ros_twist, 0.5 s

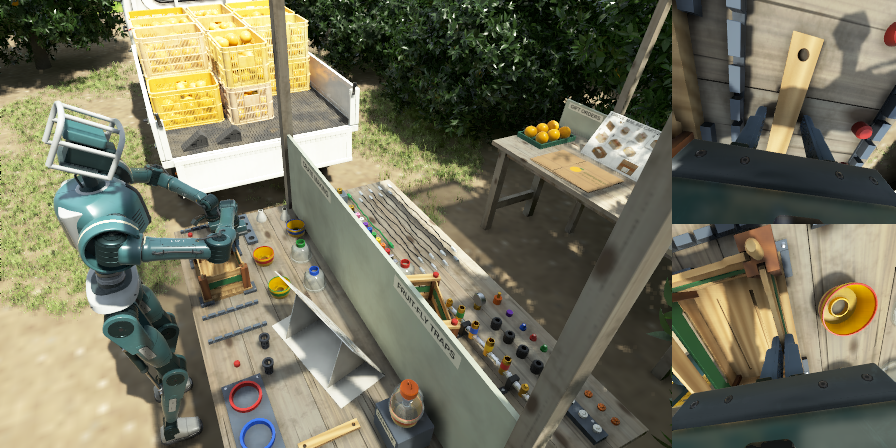R 445 13 118, 0 1 -100, 100 -2 0, 5. L 402 238 14, 0 0 -100, 7 100 0, 48. Base. Camera 243 -1412 1297, 34 72 -61, 90 -43 0

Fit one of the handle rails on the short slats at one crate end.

right_twist: {linear: {x: 0.000, y: 0.000, z: 0.000}, angular: {x: 0.00, y: 0.00, z: 0.00}}
right_gripper: {position: 0.022}
left_twist: {linear: {x: 0.000, y: 0.000, z: -0.001}, angular: {x: 0.00, y: 0.01, z: 0.00}}
left_gripper: {position: 0.000}
cmd_vel: {linear: {x: 0.000, y: 0.000}, angular: {z: 0.000}}
